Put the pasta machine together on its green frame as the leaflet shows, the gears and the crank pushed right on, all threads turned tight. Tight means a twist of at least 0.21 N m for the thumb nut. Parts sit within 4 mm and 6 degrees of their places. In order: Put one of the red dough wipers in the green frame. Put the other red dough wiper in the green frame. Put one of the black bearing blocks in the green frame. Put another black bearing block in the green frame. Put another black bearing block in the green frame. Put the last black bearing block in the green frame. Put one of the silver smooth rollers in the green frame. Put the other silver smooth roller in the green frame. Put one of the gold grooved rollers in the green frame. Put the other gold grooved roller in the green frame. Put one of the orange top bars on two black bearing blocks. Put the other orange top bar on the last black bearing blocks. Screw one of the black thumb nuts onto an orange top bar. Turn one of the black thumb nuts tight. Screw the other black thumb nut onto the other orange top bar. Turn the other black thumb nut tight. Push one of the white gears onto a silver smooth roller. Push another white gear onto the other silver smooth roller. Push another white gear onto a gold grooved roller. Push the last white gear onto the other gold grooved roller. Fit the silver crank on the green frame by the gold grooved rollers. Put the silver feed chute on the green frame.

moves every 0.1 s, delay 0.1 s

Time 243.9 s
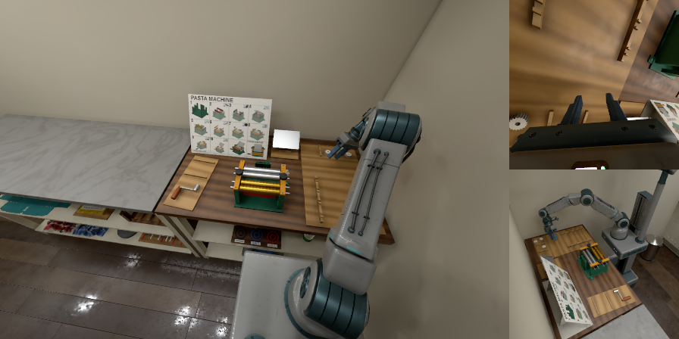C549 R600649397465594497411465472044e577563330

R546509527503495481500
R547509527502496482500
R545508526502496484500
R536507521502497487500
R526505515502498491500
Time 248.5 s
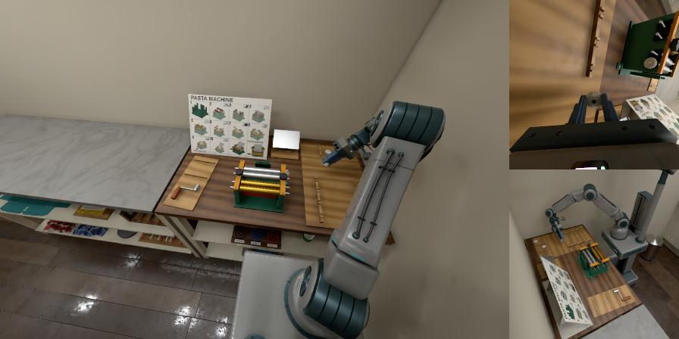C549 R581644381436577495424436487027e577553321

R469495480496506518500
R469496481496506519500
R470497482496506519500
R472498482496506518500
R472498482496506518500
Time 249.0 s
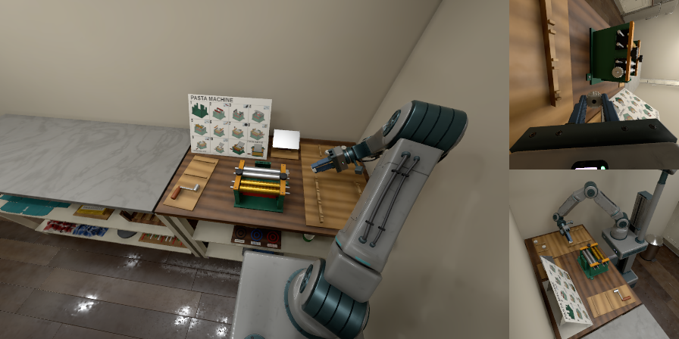C549 R564642370414551500449414500027e581551316

R472498483496506519500
R473498484497505518500
R474499484497505518500
R474498484496506518500
R476498485496506517500
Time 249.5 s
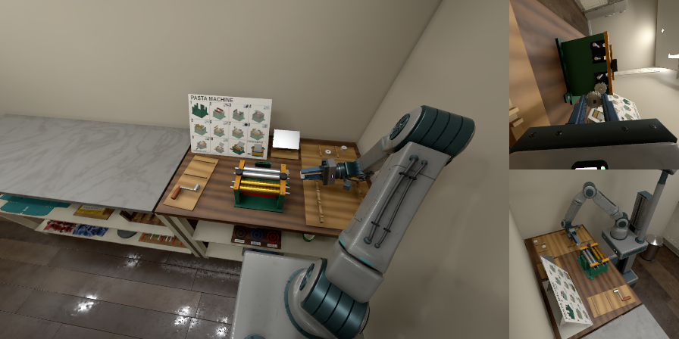C549 R548640361402517508484402511027e587554316

R481499487497504514500
R486499490498503510500
R491499494499502506500
R495500497499501503500
R498500499
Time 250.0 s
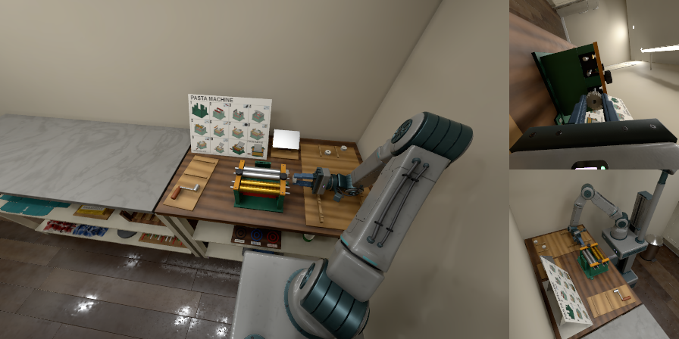C549 R541640356401501514501401515027e590558317

R499500499500500501500
hold
hold
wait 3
R496500501
R493500501
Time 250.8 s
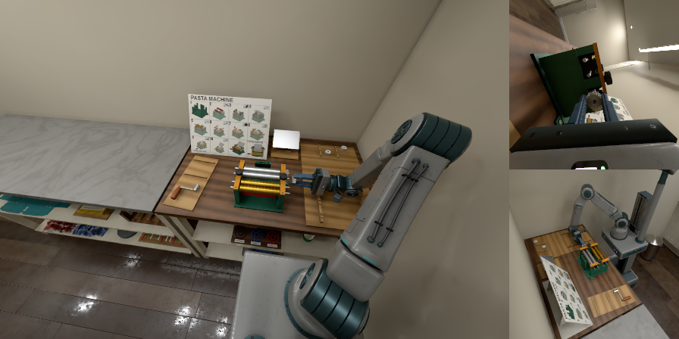C549 R541640356401500514502401515027e590558317

R493500501
R495500501500501501500
R496500501
R495500501500500500500
hold
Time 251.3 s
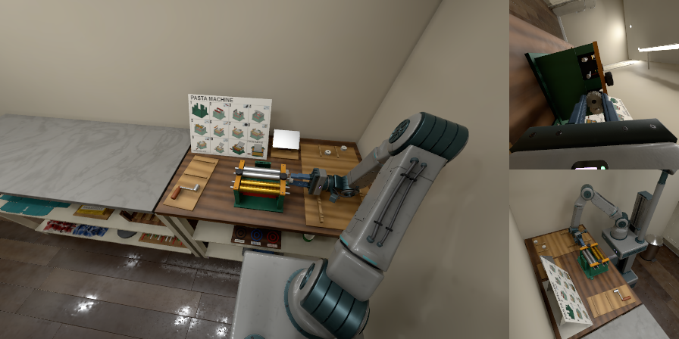C549 R538640357401499515503401515027e590558318

hold
R500500500
hold
hold
R495500500
R490500501
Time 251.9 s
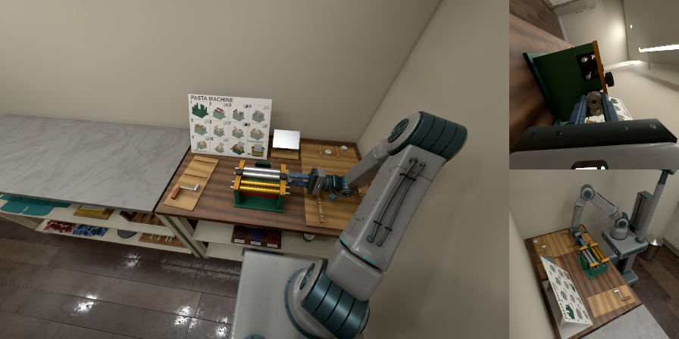C549 R537640357401499514503401515027e589558318

R489500501
R493499501
R497499501
hold
hold
hold
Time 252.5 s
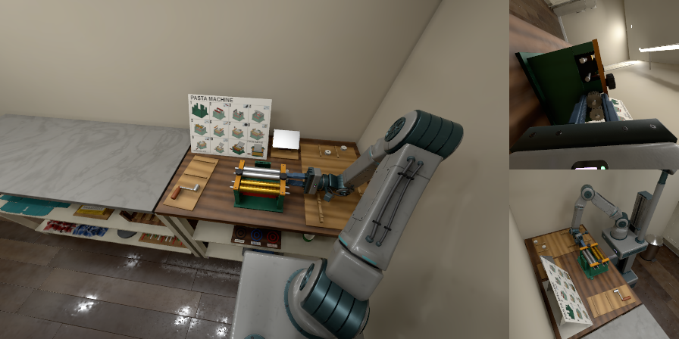C549 R533640357401499514503401515027e587557319

R499500500
hold
R499500500500500500511
hold
R499500500
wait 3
R510500499
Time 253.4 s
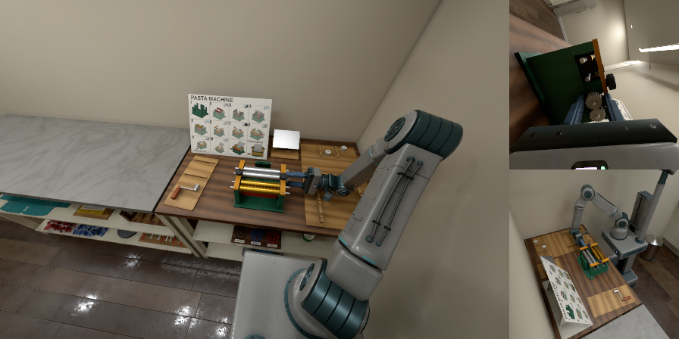C549 R533640357401499514503401515038e587557319

R520500500501499498500
R524499506502497494500
R522499513504494489500
R521499519506492485500
R521500521507492484500
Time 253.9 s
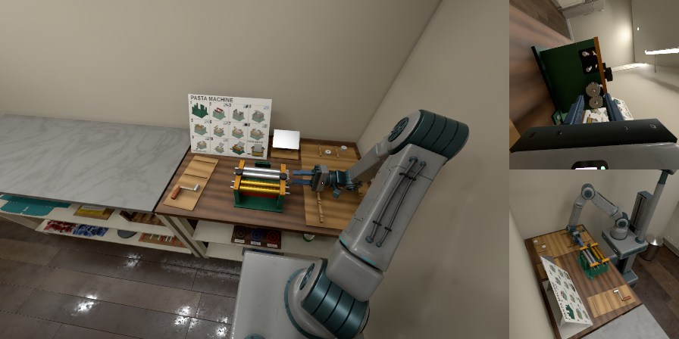C549 R542640360401508509494401512038e588556318

R521500521506492484500
R521501522506492484500
R522502522507492484500
R522504522506491484506
R522504522506491484500
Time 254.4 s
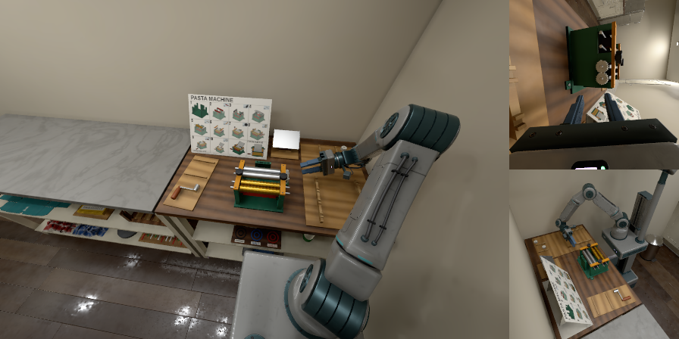C549 R554640372408539496461408495038e582554320

R522505522507492484500
R523506522507492483500
R523507522506492483500
R523507523506492484500
R524508523506492484500
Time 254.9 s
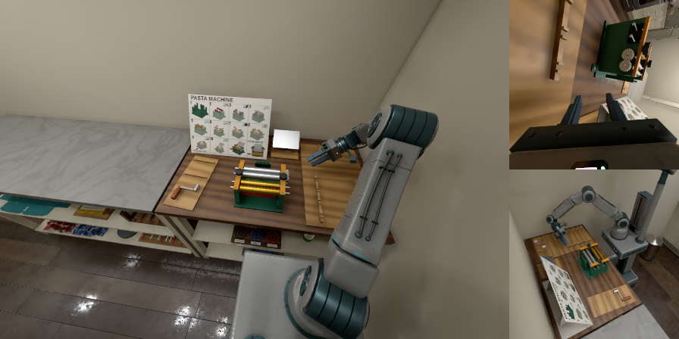C549 R566643383423563489440423479044e578557324

R524508523507492484500
R523508523507491484500
R524507523507491484500
R524507523506492483500
R524507523506492483500
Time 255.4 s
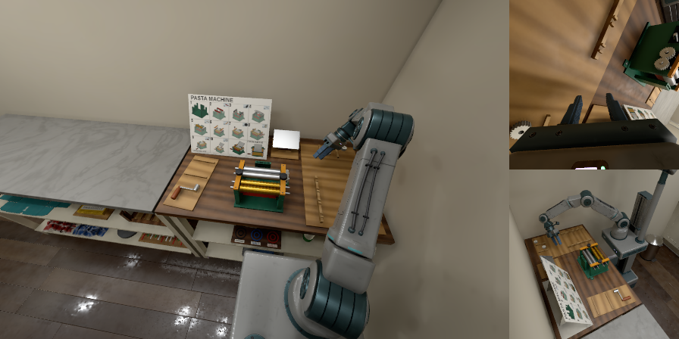C549 R578647395447584487425447460044e575562330

R523507524507492484500
R524507524507492484500
R525507524506492483500
R524506524506491484500
R523506523506492485500
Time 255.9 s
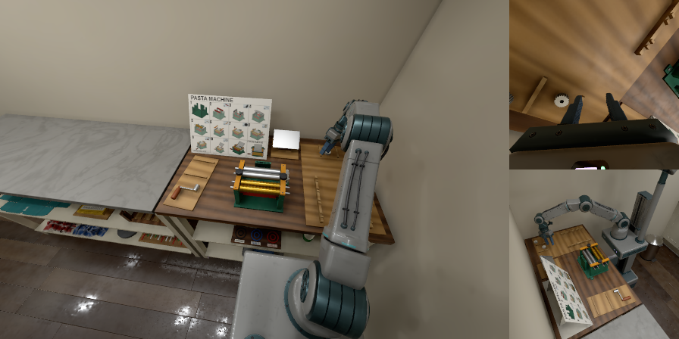C549 R592651408476597492421476444044e570569336

R520504519506493487500
R515503515504495490500
R509502510503497493500
R505502505
R502500502501499498500
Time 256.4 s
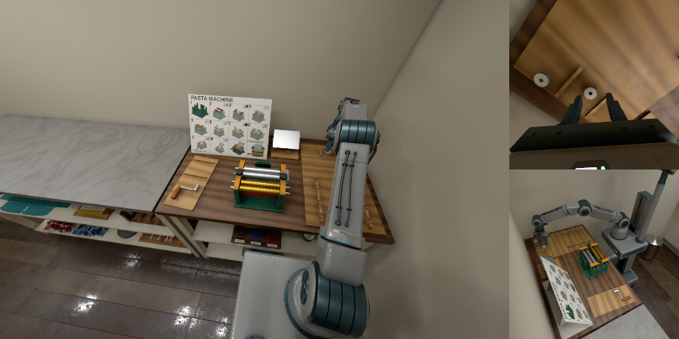C549 R601654417498600499425498434044e568574340

R502500501
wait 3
R500500500
hold
hold
R500506500
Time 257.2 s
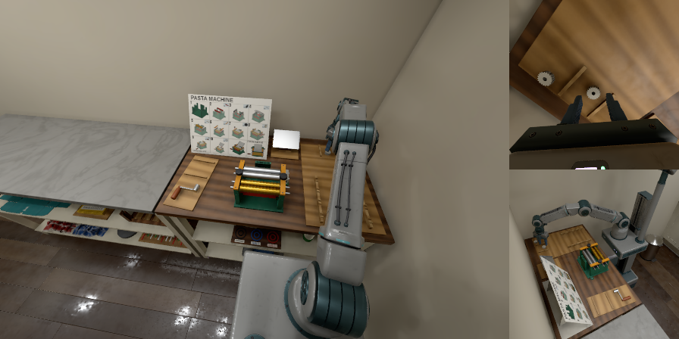C549 R602654418499600499426499433044e568574340

R501513500
R501516501
R500514501
R500512500
R500510499
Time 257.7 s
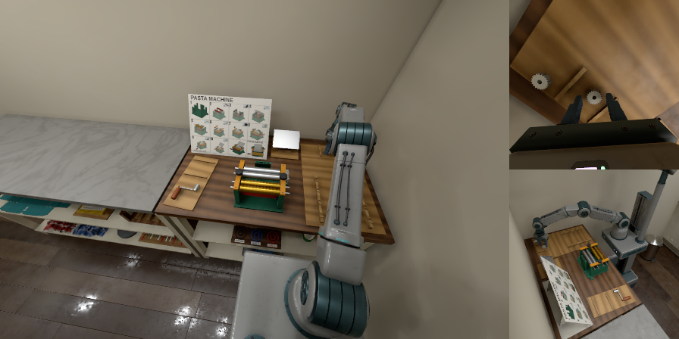C549 R602660418499600499426499433044e568577341

R500506500
R500503500
hold
hold
R500500500500500500460
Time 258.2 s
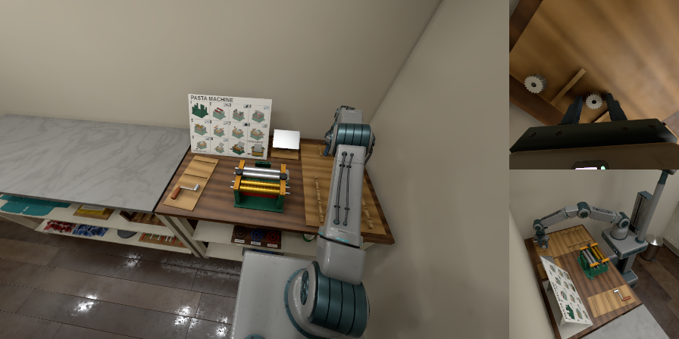C549 R602662418499600499426499433044e568578342

R500500500500500500460
R500500500500500500461
hold
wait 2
R497491497500501502500
R493482492498502505500
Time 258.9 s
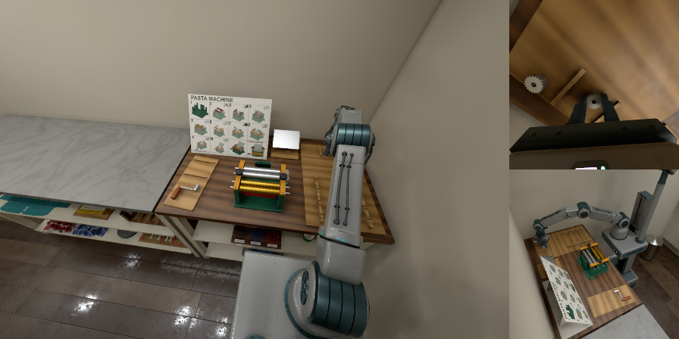C549 R602663418499600499426499433027e568578342

R487477485497504510500
R482479479495506514500
R478481475494508517500
R477483473494508517500
R476486471495507518500
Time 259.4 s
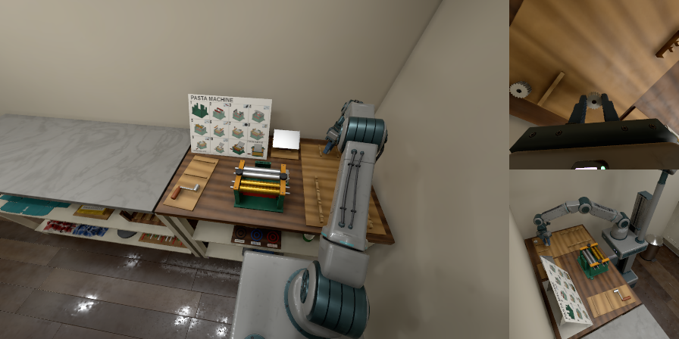C549 R594652410480598494422480441027e571569337

R476488470495507518500e512481482
R476490470494508518500e512483483
R475491470494508517500e510484484
R475492470494507517500
R475493469494507518500
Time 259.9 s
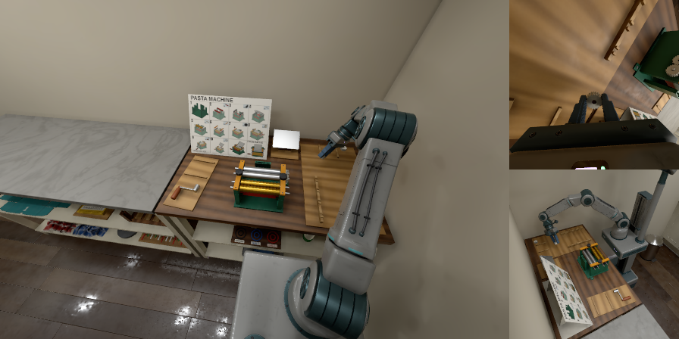C549 R581646394449586490425451455027e576559328

R476493469494508518500
R476494470495508517500
R475494470495507517500
R475495471495507517500
R476496471494507518500
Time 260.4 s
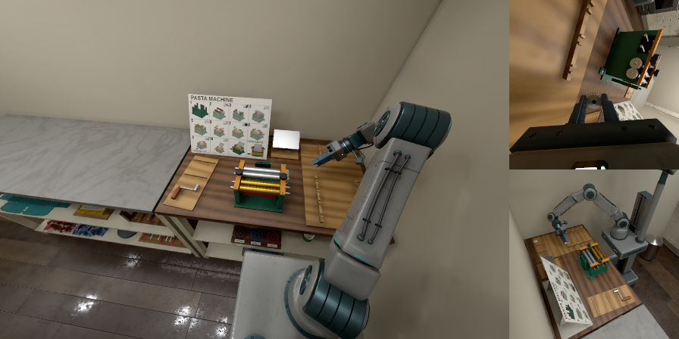C549 R566642376422562492442423472027e580552318

R476496471494507518500
R476497472495507517500
R475498472495508517500
R476498472494508517500
R476498473494507517500
